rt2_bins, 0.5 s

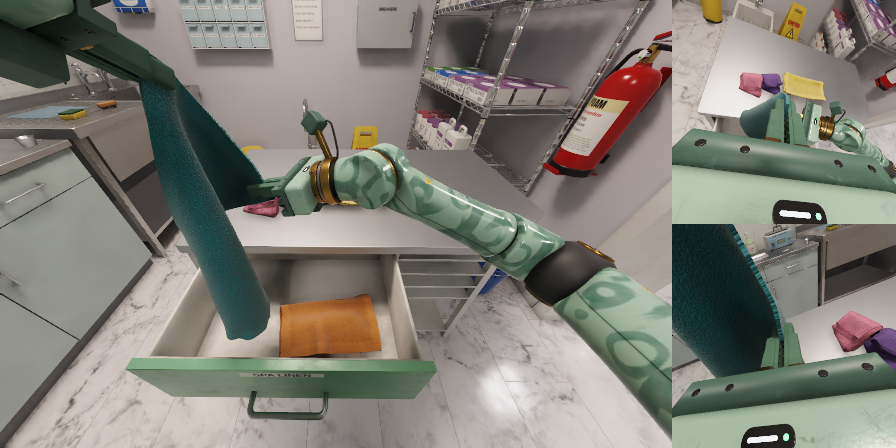R 564 137 1019, 27 93 -26, 96 -28 1, 3. L 494 182 1192, 82 -20 -53, -13 -98 18, 3. Base. Head 0 40. Camera 226 0 1222, 77 0 -64, 0 -100 0

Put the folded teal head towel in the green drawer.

0 125 113 145 114 134 113 252 129 128 120 128 128 128 253 128 128 128 128 128
